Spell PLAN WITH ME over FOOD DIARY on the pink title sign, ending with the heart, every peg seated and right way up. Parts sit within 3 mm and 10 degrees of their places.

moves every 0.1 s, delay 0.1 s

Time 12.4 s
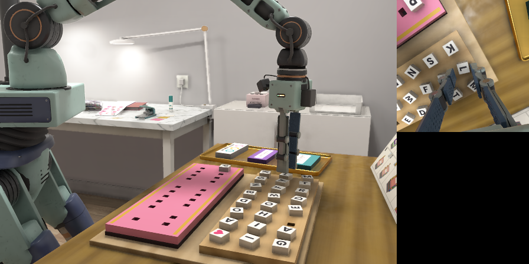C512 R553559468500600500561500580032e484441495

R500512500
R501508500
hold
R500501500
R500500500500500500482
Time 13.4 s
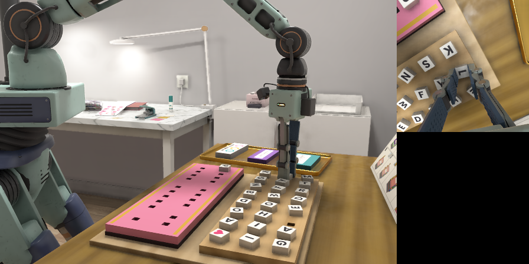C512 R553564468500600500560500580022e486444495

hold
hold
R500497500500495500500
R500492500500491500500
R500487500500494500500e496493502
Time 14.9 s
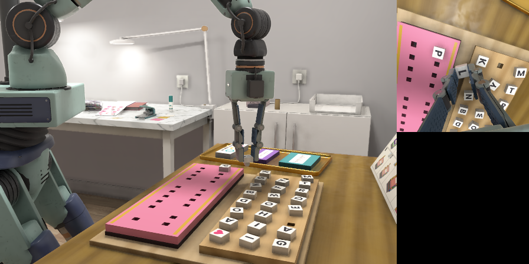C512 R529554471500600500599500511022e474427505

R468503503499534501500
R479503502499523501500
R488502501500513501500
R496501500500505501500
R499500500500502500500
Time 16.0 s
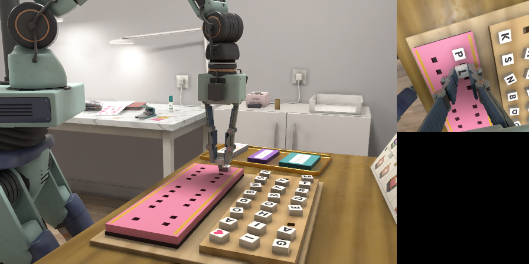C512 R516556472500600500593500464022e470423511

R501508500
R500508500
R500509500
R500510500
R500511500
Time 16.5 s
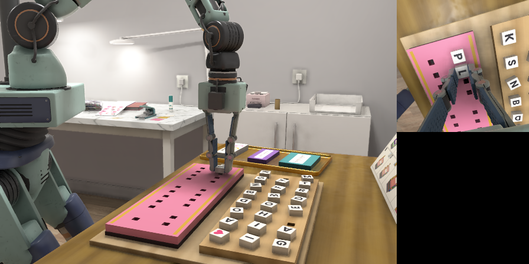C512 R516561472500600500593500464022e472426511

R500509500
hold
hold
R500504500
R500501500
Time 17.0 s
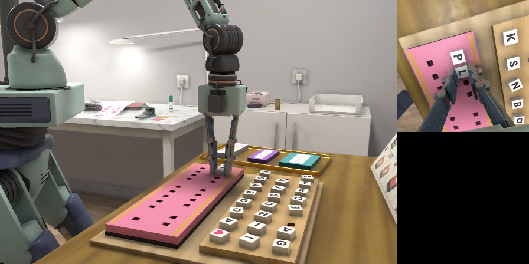C512 R516562472500600500593500464022e473426510

R500500500
hold
hold
R500500500500500500510
R500500500500500500509
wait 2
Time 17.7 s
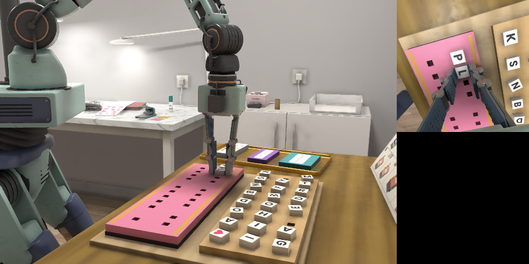C512 R516562472500600500593500464031e473426510

hold
hold
R500495500
R500489500
R501487498500499500500
R502488493500496500500
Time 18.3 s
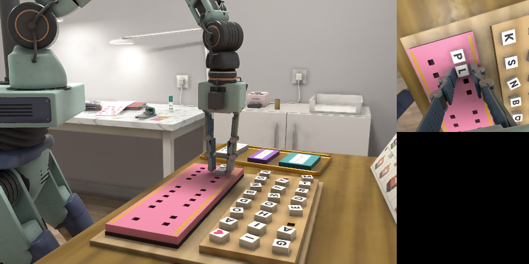C512 R516560472500600500593500464031e471425510

R506491481500490500500
R510494468500484500500
R514498454500477500500
R516499445500471500500
R517500439500469500500
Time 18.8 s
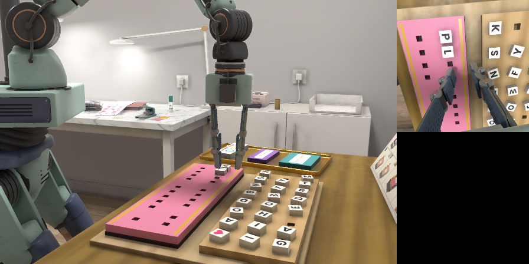C512 R519555461500600500598500482031e473425501

R518500438501468500500
R518501438501468499500
R518503437500467499500
R518504438500468499500
R518505440500469499500e505536457
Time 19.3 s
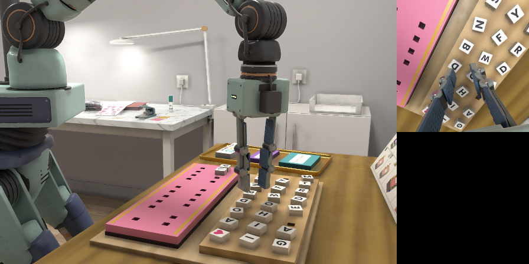C512 R529556427499600501591500541031e478437475

R516506447499473499500
R514506456499477499500
R510504471499484498500
R505503484499492498500
R503501494499497499500
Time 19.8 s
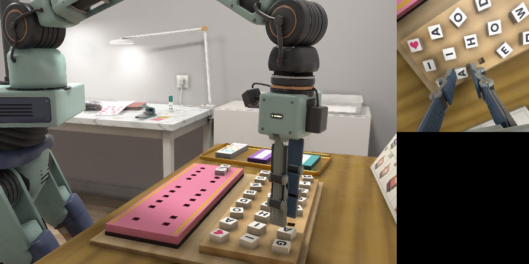C512 R537559397499600501557500582031e479455454

hold
hold
hold
R501506501
R501512501
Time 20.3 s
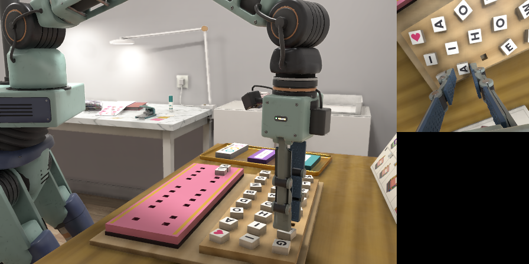C512 R537559396500600500555500584031e479457453

R501513500
R500508500
R500504500
hold
hold
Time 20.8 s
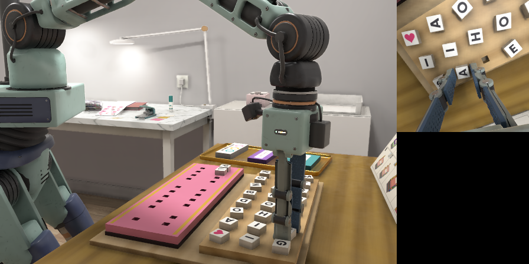C512 R538564396500600500555500583031e480460453

R500500500500500500483
hold
hold
hold
hold
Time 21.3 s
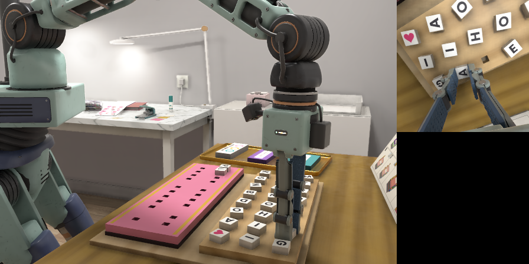C512 R538564396500600500555500583022e480460453

hold
hold
hold
R500496500500495500500
R500492500500490500500
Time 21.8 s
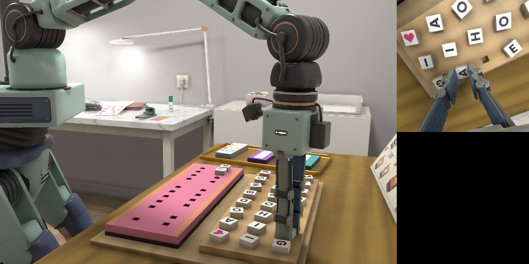C512 R538564396500600500554500584022e480460453

R499488500
R499485500501497500500
R498484504501496500500
R496485510500493500500
R493488523500485500500
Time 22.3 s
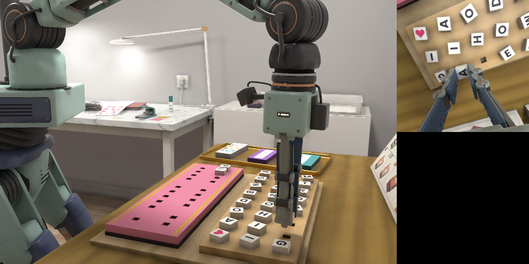C512 R537557397500600500544499590022e478455453

R488492535500476501500
R484496545500469501500
R482499552500465500500
R481500555500462500500
R480500555501462501500
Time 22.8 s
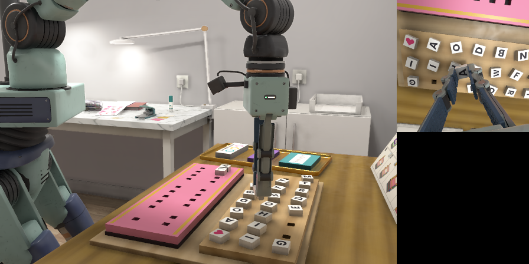C512 R530554420501600499492501600022e473435464

R480500556501462501500
R479501555501461501500
R480502555501461501500
R481503552501464501500
R483503546501468501500
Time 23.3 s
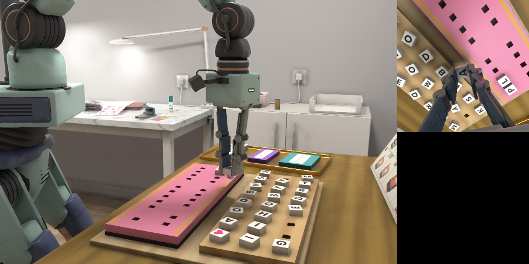C512 R519554450501600500427501568022e465421474

R486503539500473500500
R491502525500482500500
R495502514501490501500
hold
R500501501
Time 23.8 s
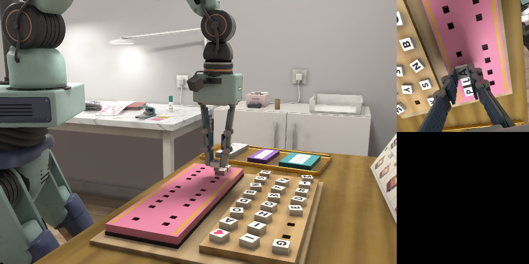C512 R513556466500600500407500537022e461416479

hold
hold
R501505500
R502510500
R501511500
R500509500
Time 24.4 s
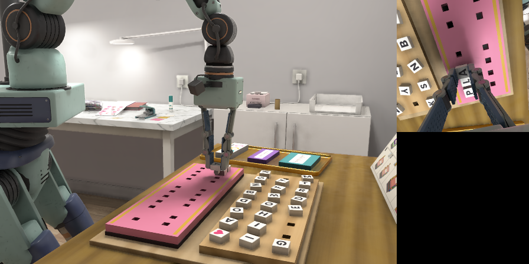C512 R514558466500600500407500537022e463418478

R500508500500500499500
R500508500
R500510500
R501512500
R501509500
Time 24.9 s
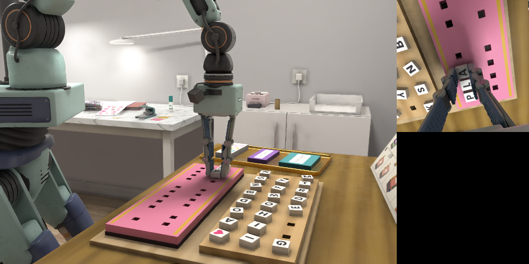C512 R514562466500600500407500537022e465420477

hold
hold
R500503500
R500500500e500499503
R500499500e500499503
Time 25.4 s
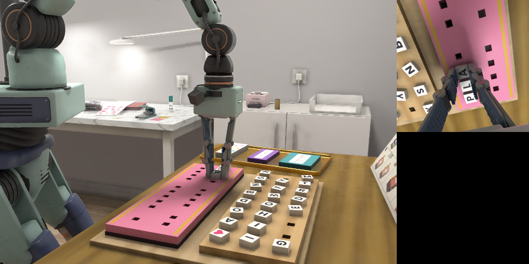C512 R514562466500600500407500537022e465420478

hold
hold
R501499500500500500510
R501500500500500500508
hold
hold
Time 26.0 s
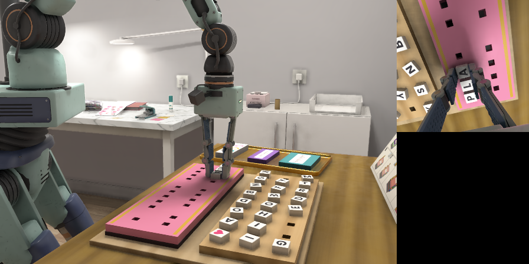C512 R514562466500600500407500537030e466420479

hold
hold
R499494500
R500488500
R501486499500499500500
R504488496500498500500
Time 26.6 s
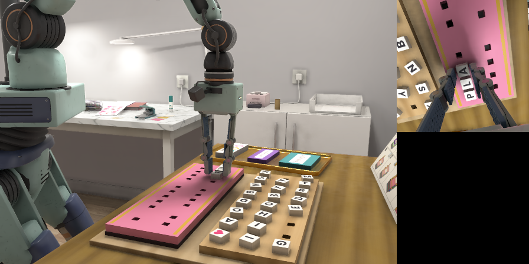C512 R514560466500600500407500537030e464418479

R511492491500496500500
R518497485500493500500
R526502479500490500500
R530504476500489500500
R528506477500489500500
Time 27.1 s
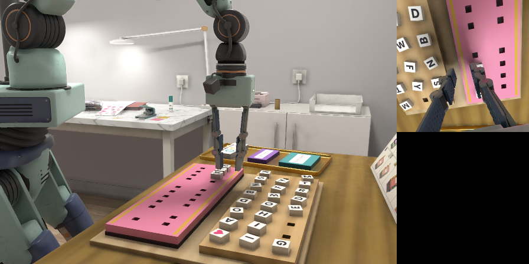C512 R522556459500600500404500527030e465421475

R524506480500490500500
R517504487500494500500
R510503492500497499500
hold
R501500499
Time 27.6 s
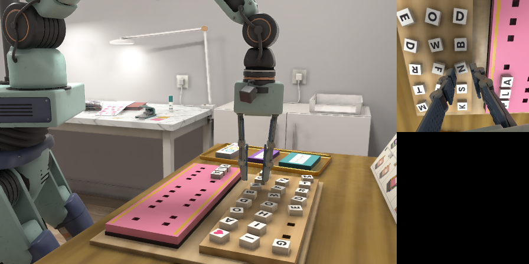C512 R533559450500600500401499512030e471429468

hold
hold
R500506500
R501512500
R501513500
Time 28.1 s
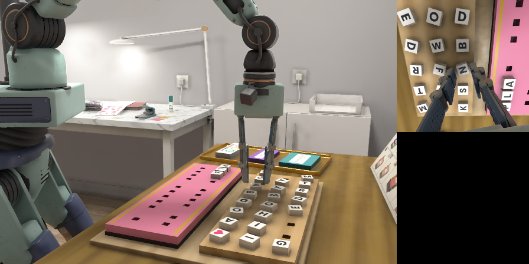C512 R533561450500600500401500512030e471430468

R500509500
hold
hold
hold
R500500500500500500484
hold
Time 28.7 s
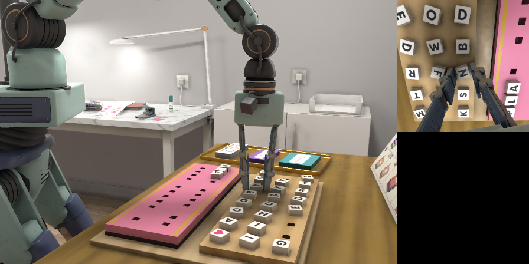C512 R533564450500600500401500512030e473432468

hold
hold
hold
hold
hold
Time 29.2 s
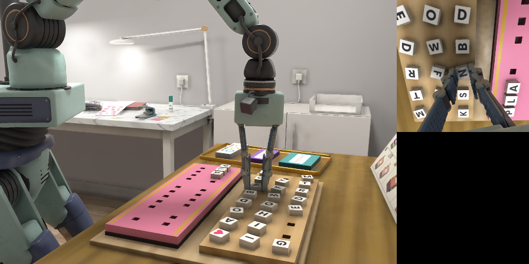C512 R533564450500600500401500512022e473432468

hold
R500497500500505500500
R500492500500510500500
R500487500500507500500
R499485501
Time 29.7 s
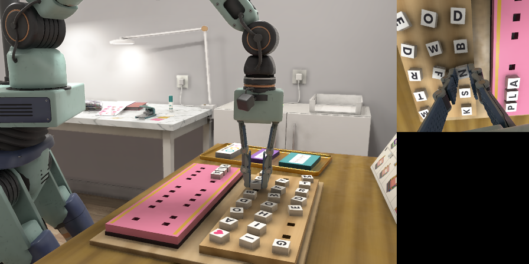C512 R533562450500600500402500521022e472431468

R495485502500501500500
R488487505500503500500
R476490509500505501500
R466495513500507501500
R461499515500508500500
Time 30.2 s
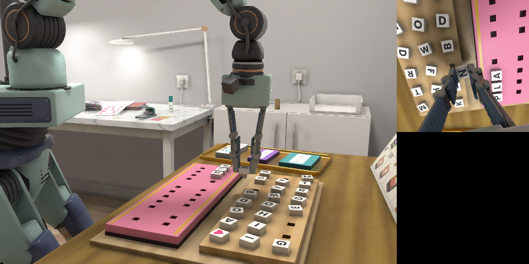C512 R526555453500600500404500527022e467424471

R463502514500508500500
R472503510500506501500
R483502506
R494500503501501501500
R499500501
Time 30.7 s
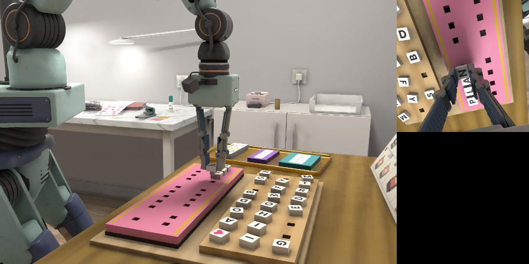C512 R511556459500600500407500536022e460416475

hold
hold
R501505500
R501511500
R501511500
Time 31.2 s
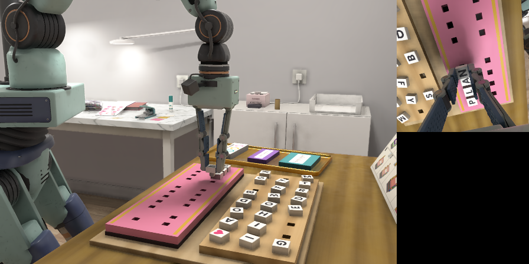C512 R511556459500600501407500537022e460416475

R501509500
R500508500
R500509500
R500509500
R500509500
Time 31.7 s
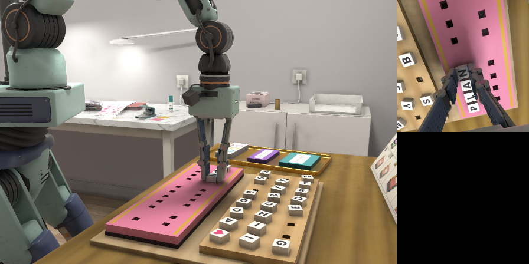C512 R511562459500600500407500537022e463419474

R500508500
R500508500500500500500
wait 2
R500504500
R500501500
R500500500
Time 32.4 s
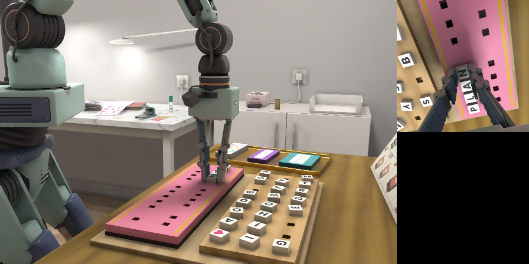C512 R511562459500600500407500537022e464420474

hold
hold
R500500500500500500510
R500500500500500500509
hold
hold
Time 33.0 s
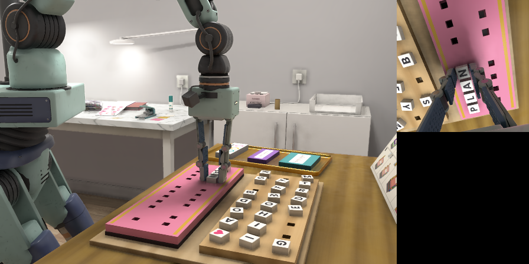C512 R511562459500600500407500537031e463420474

hold
hold
R500494500
R500489500
R501487499500501500500
R503488497500505500500
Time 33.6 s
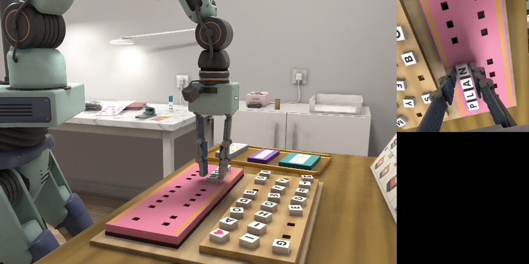C512 R511559459500600500407500537031e462418474

R509491492500513500500
R515494488500521500500
R521498482500530501500
R526500478500536501500e518515505
R528501476500540500500
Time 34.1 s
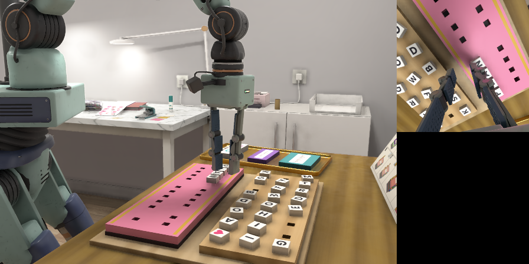C512 R519555452500600500428499569031e464419475

R529502476499542500500
R529504475499542500500
R529506476499540499500
R525506478499536499500
R520505483499529499500
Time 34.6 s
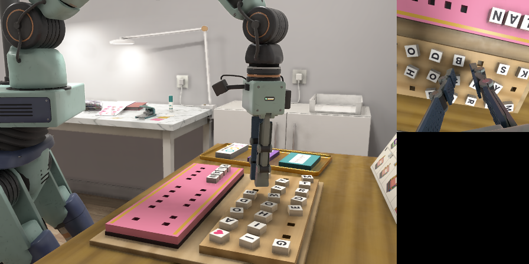C512 R534557439500600500497500600031e475432476

R514504489500520499500
R508503494500511500500
R503502497
hold
hold
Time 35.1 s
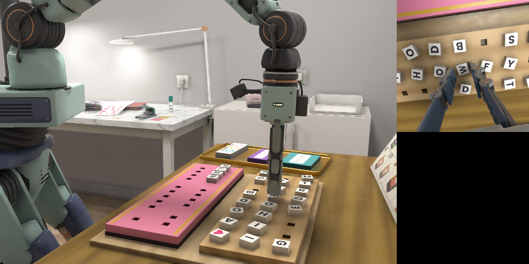C512 R540559434500600500523500597031e480439475

hold
R500506500
R500512499
R500512499
R500508500
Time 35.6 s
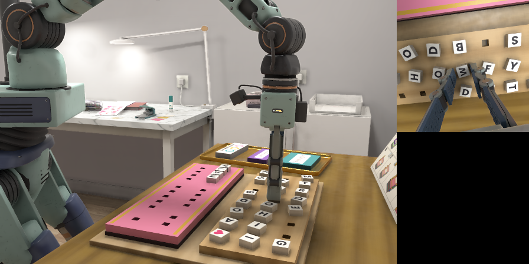C512 R540562434500600500523500597031e481441475

R500504500
hold
hold
R500500500500500500483
hold
hold
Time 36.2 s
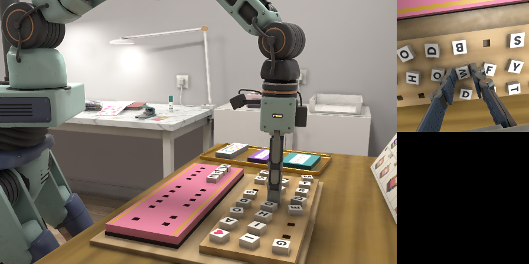C512 R540564434500600500523500597031e481442474

hold
hold
hold
hold
hold
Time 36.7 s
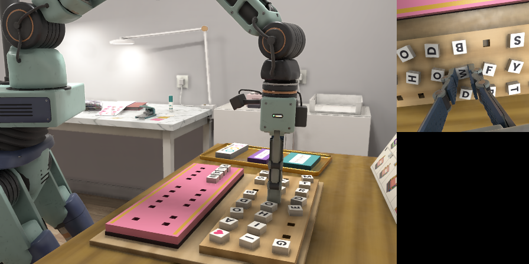C512 R540564434500600500523500597022e481442474

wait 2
R500497500
R500492500
R500487500
R499485500500499500500
R497484501500496500500
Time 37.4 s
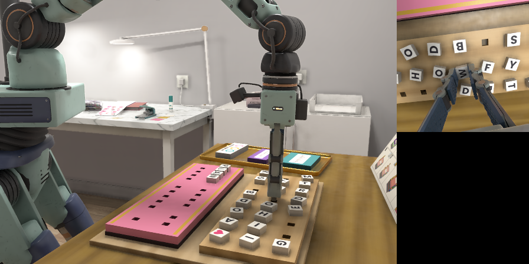C512 R540561434500600500523500597022e480440475

R492486503500491500500
R483489506500480500500
R473492508500469500500
R466496511501460500500
R461500512501454501500
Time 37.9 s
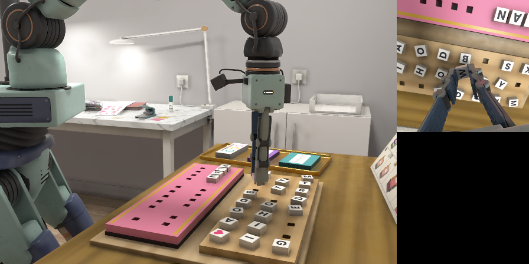C512 R531554437501600500485500599022e474430475

R459502513500452501500
R459503513500451500500
R464503511501457500500
R470503509501464501500
R481502506500476501500e491493499
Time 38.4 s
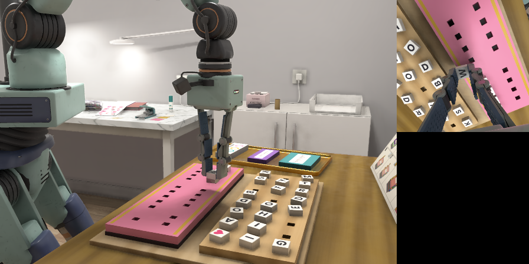C512 R511555443501600500419501558022e460418470

R489502504500487501500
R496501502500495501500
hold
hold
R501505499
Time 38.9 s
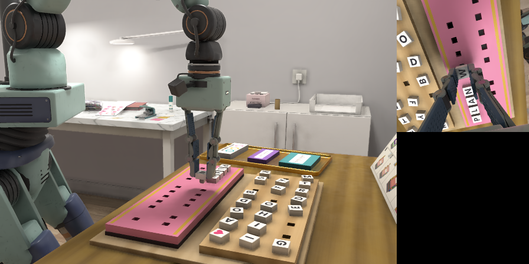C512 R505556445500600500407500537022e457416469

R501511499
R501511500
R500509500500500499500
R500508500
R500508500
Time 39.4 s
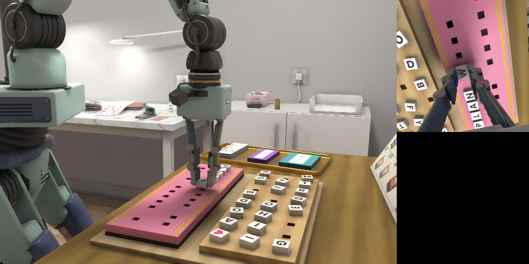C512 R506560445500600500407500537022e460418468

R500510500
R500511500
R500508500
hold
hold
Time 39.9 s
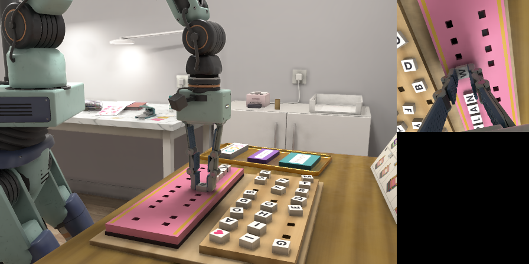C512 R506562445500600499407500537022e461420467

R500504500
R500500500
R500499500
hold
hold
R500499500500500500510
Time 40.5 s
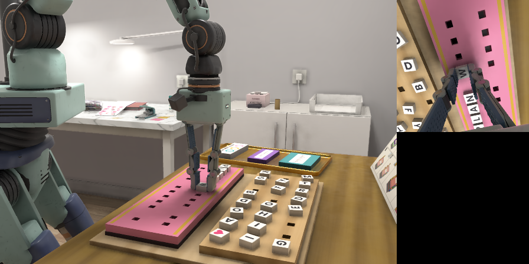C512 R506562445500600500407500537022e460420467

R500500500500500500509
hold
hold
hold
hold
R500494500
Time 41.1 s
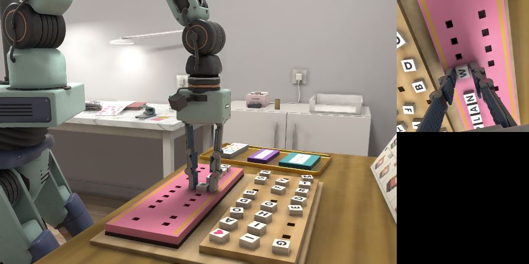C512 R506562445500600500407500537031e461420467

R500488500
R500487498
R502489494500501500500
R505492483500503500500
R509494471500504500500
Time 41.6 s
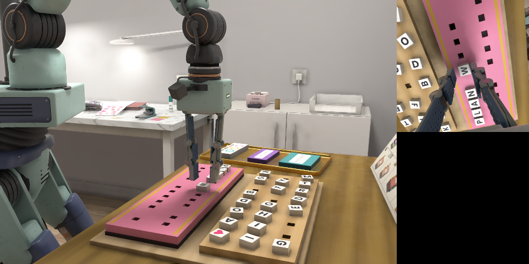C512 R506557444501600500407501537031e458417468

R512497459501505500500
R515499450500507500500
R517501445500508500500
R517503444500507500500
R517505444500507500500
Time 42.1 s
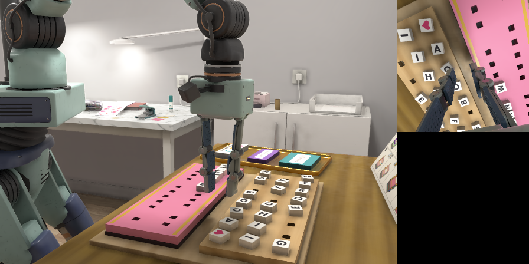C512 R514556418500600501413500549031e460425457

R516506447499507500500
R515506452499507499500
R512505461499506499500
R508504472499504499500
R505503486
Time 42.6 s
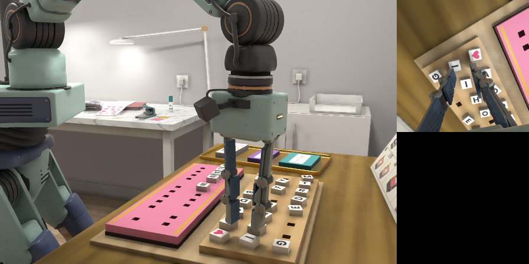C512 R521558392500600501419499559031e465443443

R502501495
R501500498
hold
hold
R500506500500501500500
R500512500500502500500
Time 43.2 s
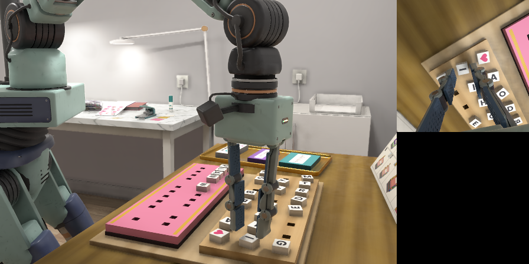C512 R522559389500600500420500559031e465446442

R500513500
R501508500
R501503500
hold
R500501500500500500483
